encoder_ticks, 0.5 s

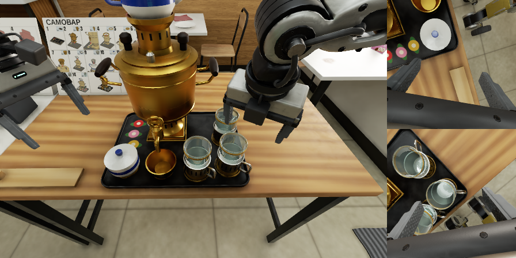R joints 122 35 -109 124 -82 82 115, 372 -127 185, 22 -12 -97, -51 -86 0, 100. L joints 93 69 -79 110 -69 100 -75, 369 276 195, -13 -22 -97, -87 49 0, 100. Torso joints 346. Base. Head 0 46. Camera 121 0 440, 69 0 -72, 0 -100 0
3438,2445,803,3463,1116,2978,3360,100,3112,2836,1150,3301,1262,3182,1198,100,346,0,0,2048,2047,2572

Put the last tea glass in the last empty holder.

3482,2553,819,3505,1153,3023,3286,100,3112,2836,1150,3301,1261,3182,1198,100,346,0,0,2048,2047,2572
